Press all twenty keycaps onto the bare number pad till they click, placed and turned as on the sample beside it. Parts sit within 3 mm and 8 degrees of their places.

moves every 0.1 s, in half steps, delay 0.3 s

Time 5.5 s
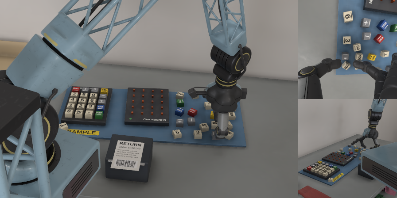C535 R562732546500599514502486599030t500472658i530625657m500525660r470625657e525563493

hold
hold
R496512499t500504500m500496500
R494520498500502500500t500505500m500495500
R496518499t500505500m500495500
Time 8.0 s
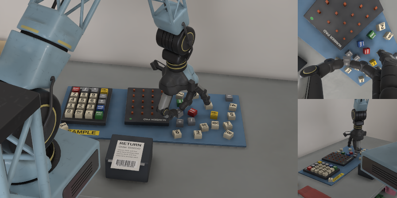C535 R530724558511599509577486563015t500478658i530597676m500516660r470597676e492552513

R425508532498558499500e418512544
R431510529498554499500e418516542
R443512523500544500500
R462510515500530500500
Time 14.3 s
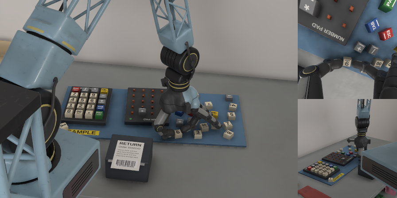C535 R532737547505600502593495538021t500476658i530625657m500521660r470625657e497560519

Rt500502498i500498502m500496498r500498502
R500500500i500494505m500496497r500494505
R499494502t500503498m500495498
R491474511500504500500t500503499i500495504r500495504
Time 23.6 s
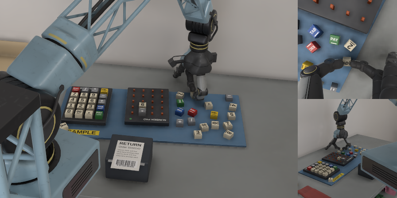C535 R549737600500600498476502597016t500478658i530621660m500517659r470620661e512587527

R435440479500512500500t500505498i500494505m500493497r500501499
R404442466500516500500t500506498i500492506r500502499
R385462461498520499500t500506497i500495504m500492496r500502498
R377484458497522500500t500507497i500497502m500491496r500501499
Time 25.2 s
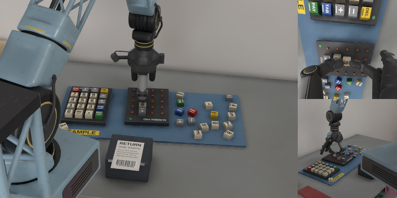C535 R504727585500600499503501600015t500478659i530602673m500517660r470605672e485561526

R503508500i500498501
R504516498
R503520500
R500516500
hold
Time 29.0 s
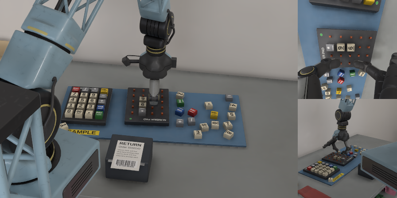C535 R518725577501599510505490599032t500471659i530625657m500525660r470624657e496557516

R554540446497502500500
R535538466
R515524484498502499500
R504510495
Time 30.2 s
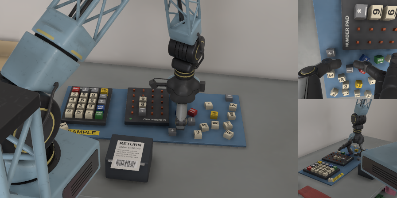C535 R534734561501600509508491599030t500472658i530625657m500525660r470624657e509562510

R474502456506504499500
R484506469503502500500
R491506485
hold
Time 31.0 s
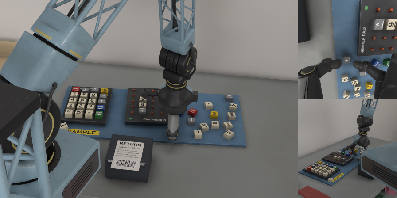C535 R528734550502599514510486599030t500472658i530625657m500525660r470624657e510557504

hold
hold
R499514502500502500500t500503500m500496500
R497526503t500504500m500495500
R497522503t500504500m500495500
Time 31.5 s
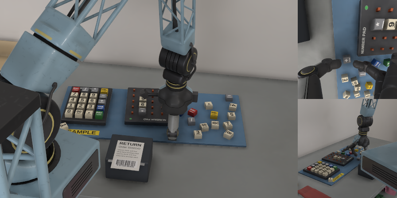C535 R528734550502599514510486599030t500472658i530625657m500525660r470624657e510557504

R500506500t500504500m500495500
Rm500495500
Rt500503500m500495500
Rt500500499m500498499
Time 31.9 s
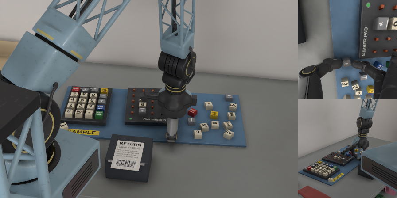C535 R527738550501599513511487598023t500475658i530625657m500521660r470624657e511560507

Rt500503497i500497502m500493496r500497503
Rt500507495i500493506m500489493r500494505
R499494502i500493506m500488493r500492506
R490472512t500509497i500492506m500488495r500492506
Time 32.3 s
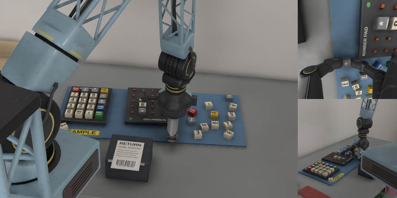C535 R528737550502599514511486598018t500476659i530625657m500518661r470624657e511560506

R475448528500498500500i500492506r500492506
R452432554500496500500t500509496i500492506r500492505
R431432576500496500500i500492505m500487493r500492505
R420456592500494500500i500492505r500492505
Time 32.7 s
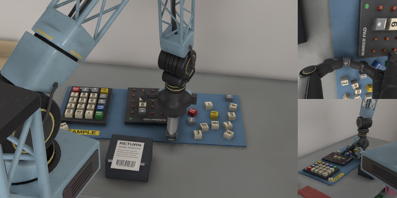C535 R526734552502599514511486598016t500477658i530615665m500516660r470615664e507555505

R415484599500494500500i500494504r500493504
R418508596500494500500t500508496i500493504r500493504
R424518588i500495502r500493504
R444522563500496500500i500498501r500494503
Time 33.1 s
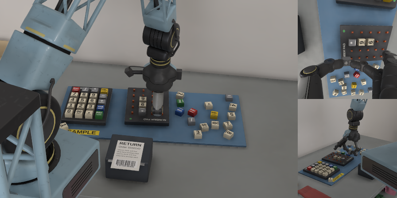C535 R514723565501599514508486599016t500478658i530606671m500517660r470607669e495550509

R466522539i500498501r500494503
R485514519i500496502
Ri500497501
R500500500
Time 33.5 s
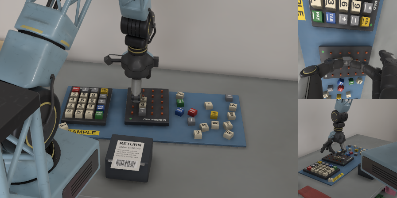C535 R498726584501599513504487599016t500478658i530601674m500517660r470598674e483556523

Ri500498501
hold
hold
R500508500502498501500
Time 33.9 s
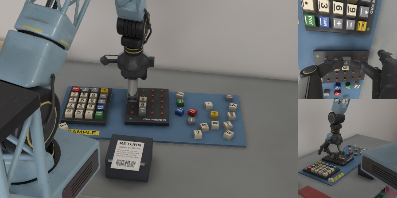C535 R497727585501599513504487599016t500478658i530597675m500517660r470595676e482557524

R500516500
R500520500
R498516499
R498510499
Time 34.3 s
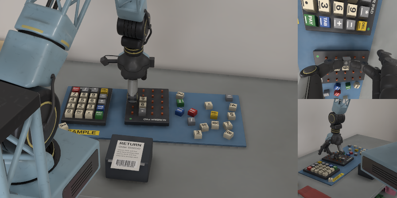C535 R497729585500599514503486599016t500478658i530596676m500517660r470595676e484558524

hold
hold
hold
Rt500504498m500493497
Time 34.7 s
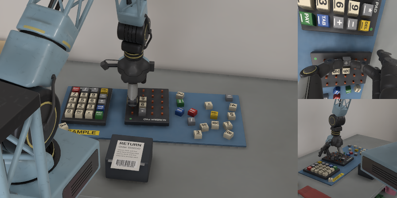C535 R497732585500599514503486599016t500478658i530596676m500517660r470595676e484560525

R501502498t500499500m500499500
Rm500501500
R500500500
Rt500498500m500502500
R500496500t500497500i500508496m500504500r500508496
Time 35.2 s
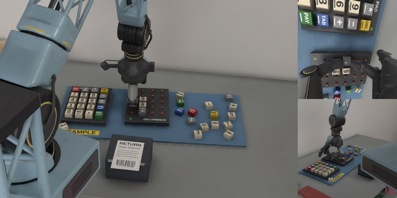C535 R497732585500599514503486599016t500478658i530596676m500517660r470595676e485560525

R500490500i500517490m500505500r500519490
R500484503t500499500i500521487r500520488
R500486513498500499500i500519487m500502500r500518488
R501492524i500513490r500512491
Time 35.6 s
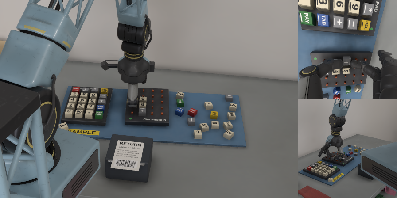C535 R497731585500599514503486599021t500476658i530600674m500520660r470599674e484559525

R502500530497500500500i500507494r500508493
R501506527497500500500i500504496r500504496
R502516514
R500524500
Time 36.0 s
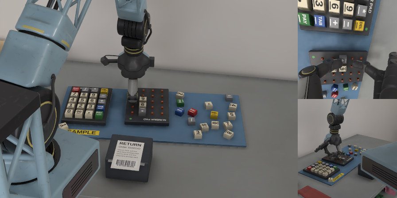C535 R497729589500599513503487599024t500475658i530622659m500522660r470622659e483559526

R501526493
R499528494r500501500
Rt500497505
hold
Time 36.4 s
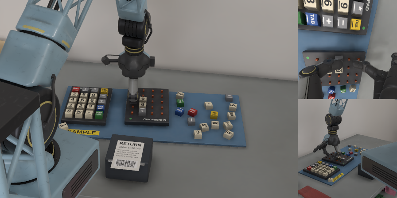C535 R497731591500599512503488599022t500477655i530624657m500522660r470624657e483561528

Rt500495508
Rt500494509
R502516501t500489510m500502500
R500498500t500487511m500503500
R501482498503498500500t500485510
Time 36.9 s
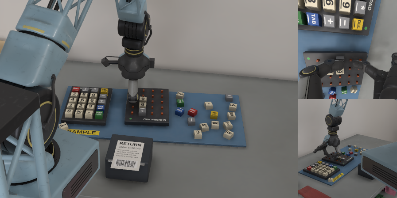C535 R497732590501599511503489599019t500480653i530624657m500522660r470625657e483562528

R514478498503488500500t500486508
R532480502503476500500t500489504
R555484511502460501500t500501497
R570488515502448501500t500506495
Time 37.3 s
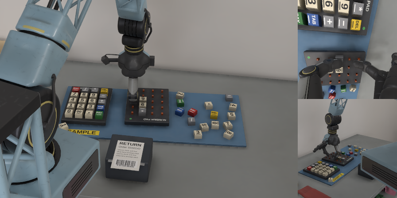C535 R497729590501599511502489599032t500470662i530624657m500525660r470625657e483560526

R583492518502438501500t500507495
R587496519500432503500
R593502521502430504500
R596518521503428503500
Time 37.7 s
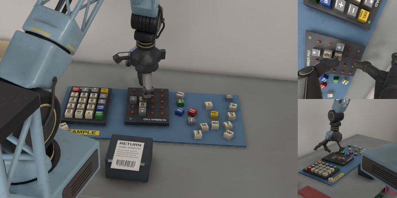C535 R507726592498599512476488596035t500467661i530624657m500525660r470625657e495561521

R592534520503430503500
R569540517502448501500
R544536510502468501500
R517520504501484498500
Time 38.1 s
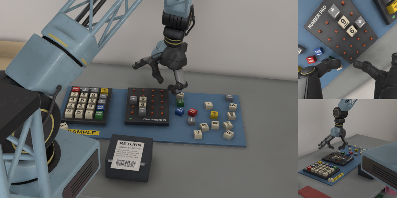C535 R526727597491599510432487572031t500471658i530624657m500525660r470625657e517573513

R504508501
hold
hold
hold
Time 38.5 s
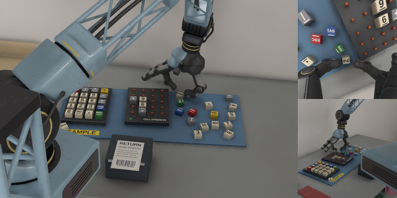C535 R537734599488599507415486550030t500471658i530624657m500525660r470625657e527586512

R500514500500502500500m500497500
R499524502500504500500t500503500m500494500
R499520502t500504500
Rt500505500m500494500
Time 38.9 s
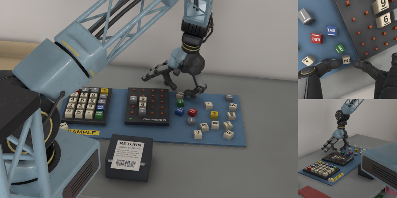C535 R537735599488599507415486551030t500472658i530624657m500525660r470625657e527586512

Rm500494500
Rt500504500m500494500
Rt500499499m500499499
Rt500502498i500498502m500495497r500498502
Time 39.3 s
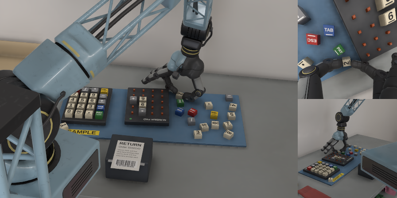C535 R536737599488599507416486552019t500476659i530624657m500518661r470625657e527588513

R500500500t500505496i500494505m500490494r500494505
R498494499t500508496i500493506m500487493r500492506
R493474497500510500500i500492506m500489494r500493506
R481456495500524500500t500509496i500492506m500487494r500492506
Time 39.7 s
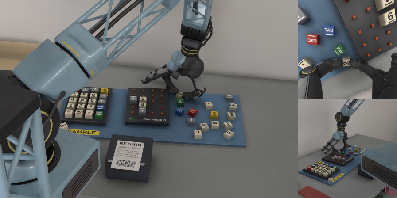C535 R536737599488599507416486552016t500476658i530622659m500516659r470623659e527588513

R465442490500546500500i500492506r500492506
R449446484500566500500i500492505r500492506
R439466484500578500500i500492505r500492505
R434488483500582500500i500492505
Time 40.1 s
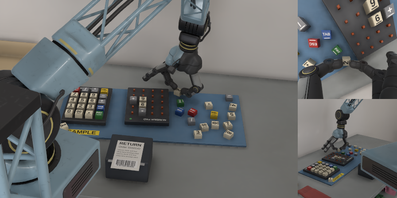C535 R533729598490599509426486566016t500477658i530613666m500515660r470613667e522579512

R437504483498580499500i500492505r500498501
R443508485498574499500i500492504r500496502
R458508489500556500500
R473510491500536500500i500495502r500496502
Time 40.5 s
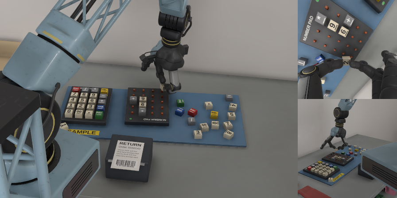C535 R520726594497599514475486596016t500477658i530603672m500515660r470605672e504565517

R490506497i500496502r500496502
R494504501497504500500
Rr500496502
hold
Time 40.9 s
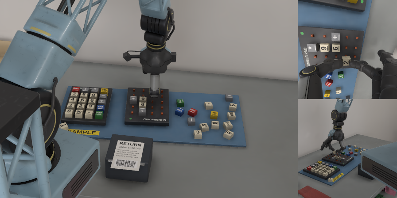C535 R513727593501599515504485599016t500477658i530596676m500515660r470601674e494562522

hold
R502508501
R500518503
R500522503
R500516500
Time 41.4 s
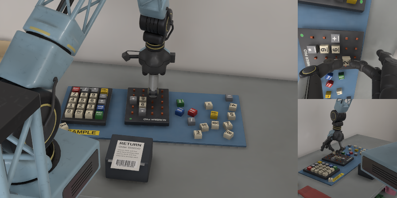C535 R513728593501599513504487599016t500477658i530594677m500515660r470597676e493563523

R500508500
hold
R500500500
hold
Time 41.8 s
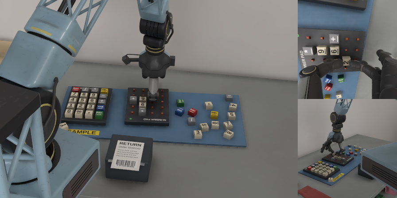C535 R513731593500599513504487599016t500477658i530594677m500516660r470597676e494565525

Rt500507497m500489494r500499500
R500500500t500502499m500496498
R500502500t500499500m500501500r500501500
Rr500501500
Rt500498500m500501500
Rm500502500
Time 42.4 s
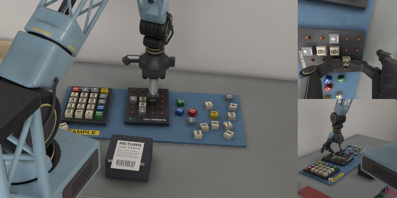C535 R513732593501599513504487599016t500477658i530594677m500516660r470596676e494565525

R500496500t500496500m500504500
R500490500t500498500i500513494m500506500r500511494
R500484503t500500501i500519489r500519488
R498486512t500502500i500522486r500520487
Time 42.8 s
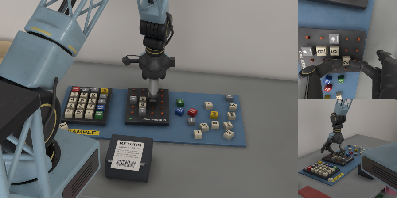C535 R513732593501599513504487599019t500475658i530594677m500517660r470598676e494565525

R500492523i500517487m500501500r500515488
R499500527497500500500i500512491r500509492
R500506523i500507494r500505496
R500516513r500503497
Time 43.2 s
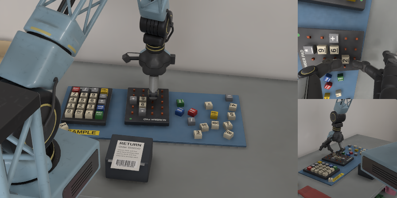C535 R513729595501599514504486599025t500475658i530615665m500522660r470617664e493565525

R500524500r500506495
R501526496i500501499
R500530497t500499503
hold
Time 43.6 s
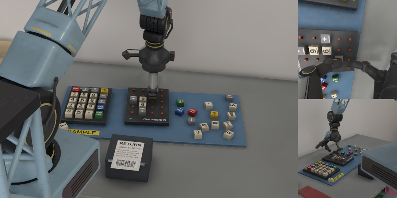C535 R513731598500599512504488599023t500476656i530623658m500522660r470619662e493567527

Rt500496506
R500522503t500495507
Rt500495508
R500518503t500491509m500502500
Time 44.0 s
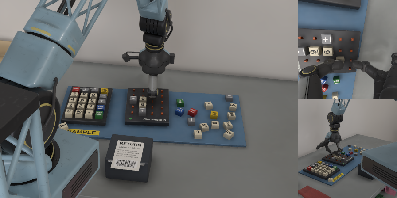C535 R513732598501599511504489599020t500479653i530624657m500522660r470624658e493568528

R500498500t500489510m500503500
R503480497503502500500t500487510
R516476490502514501500t500488508
R537478489500530500500t500491504
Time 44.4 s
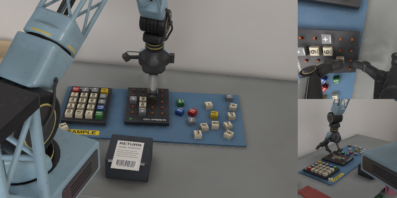C535 R513731598501599511504489599024t500477656i530624657m500524660r470624657e492567527

R572484484497560500500t500502497i500501500
R600486475493586502500t500505495
R620490469492602504500t500506495
R629498468493606505500
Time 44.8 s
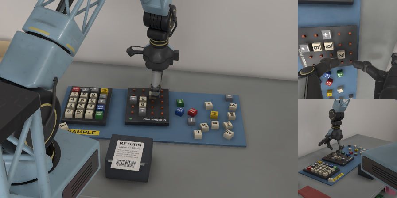C535 R521727596503599510527490596036t500466663i530625657m500525661r470624657e491565526

R625518470496604505500
R613534471496596505500
R586542479497572503500
R557538487499546502500
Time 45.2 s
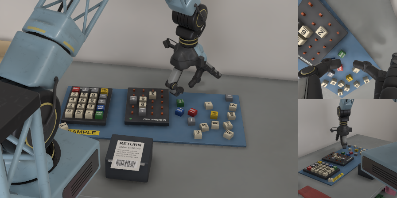C535 R544726590503600503581495559031t500472658i530625657m500525661r470624657e493568528

R523524493500522500500
R507510498
hold
hold
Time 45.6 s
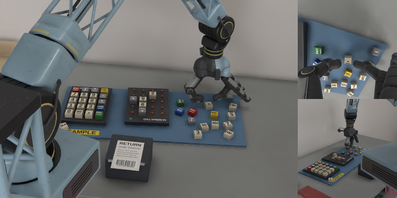C535 R560734585501600500599499514030t500472658i530625657m500525661r470624657e500581532

hold
R500512500500500500500t500502500m500496500
R501522498500502500500t500503500m500494500
R501520498t500504500
Rt500504500m500494500
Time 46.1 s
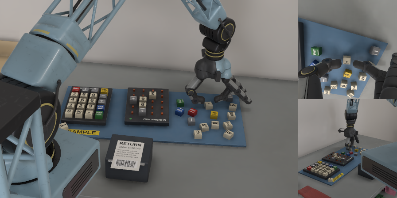C535 R560735585502600500599498514030t500472658i530625657m500525661r470624657e500581532

Rt500504500m500494500
Rt500504500m500494500
Rt500500499m500497498
Rt500503497i500496504m500493495r500497502
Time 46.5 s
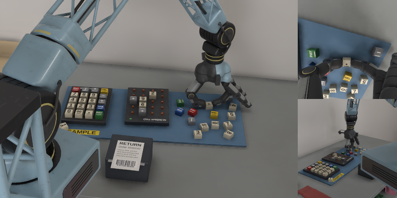C535 R560738585502600500599498514020t500476658i530625657m500519661r470624657e501583533

Rt500505496i500493506m500491494r500493506
R500494500t500503498i500493506m500496498r500493506
R498474499t500501499i500495504m500497499r500492506
R494452501500494500500t500502499i500496503r500497503
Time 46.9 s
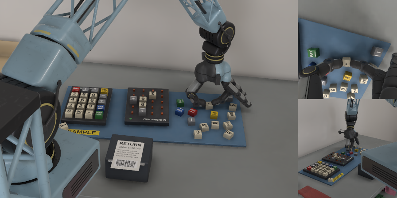C535 R560738585502600500599498514017t500476658i530624658m500516660r470623658e501583533

R483440505500474500500t500504499i500496503m500494498r500498501
R470442509500452500500i500496503r500497502
R452464512500426500500t500506498i500495503m500493497
R438486517500406500500t500507497i500496503m500491496r500494504
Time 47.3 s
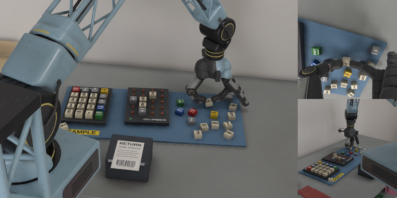C535 R560733585502600501599498515016t500476657i530617664m500516659r470615665e499579532

R432500517499396502500i500495503
R432502520500394500500t500508496i500494503m500489495r500495503
R431500519500394500500r500495503
R431498519500394500500i500494503m500488494r500494503
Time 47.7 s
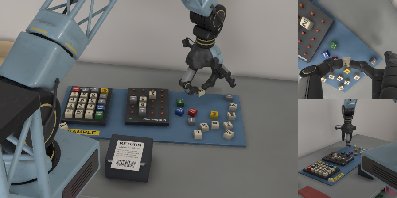C535 R549725588502600502573498568016t500477658i530611668m500516660r470610668e498570526

R431500519499394502500t500509496i500494504m500487494r500494503
R430502520499394502500i500494504m500486493r500494503
R431502519500394503500t500510495i500494503r500494503
R429500518500394503500
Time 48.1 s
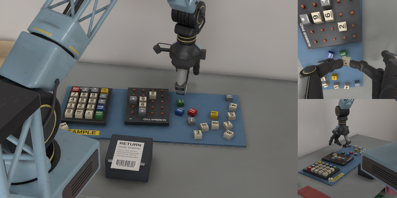C535 R536725592501600502513498599015t500477658i530605671m500516660r470605671e500568524

R431498519502394501500i500496501r500496502
R430500520500396500500
R434506518500402500500
R443512516500414503500
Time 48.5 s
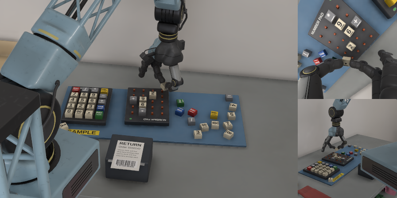C535 R519725596499600501432498573015t500477659i530597675m500516660r470598675e503569521

R461514510500440503500
R478512505500466500500
R490508502500486500500
hold
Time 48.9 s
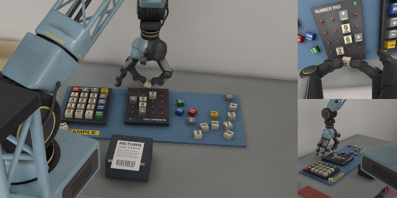C535 R507726600499600501402498520015t500477659i530595675m500516661r470596676e505571522

Ri500499501r500498501
R500500500
hold
hold
